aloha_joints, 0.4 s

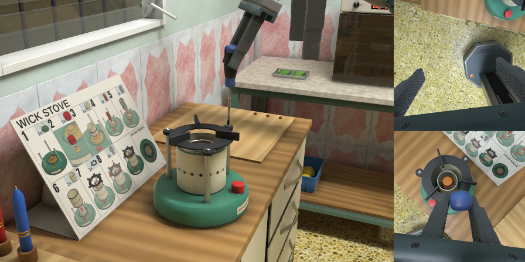R joints 114 29 -100 128 81 -75 85, 543 -52 1206, 43 12 -90, 29 -96 1, 33. L joints 122 55 -88 122 -59 103 -108, 436 274 1318, 0 0 -100, 0 -100 0, 128. Torso joints 826. Base. Camera 563 993 1455, 6 -92 -38, -100 -6 0
[2.129, 0.959, -1.538, 2.137, -1.029, 1.799, -1.894, 1.00, 1.996, 0.505, -1.753, 2.239, 1.410, -1.309, 1.485, 0.26, 0.826, 0.000, 0.000, 0.000]

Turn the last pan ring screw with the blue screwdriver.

[2.128, 0.958, -1.538, 2.135, -1.030, 1.799, -1.896, 1.00, 1.998, 0.471, -1.760, 2.226, 1.415, -1.349, 1.600, 0.20, 0.826, 0.000, 0.000, 0.000]
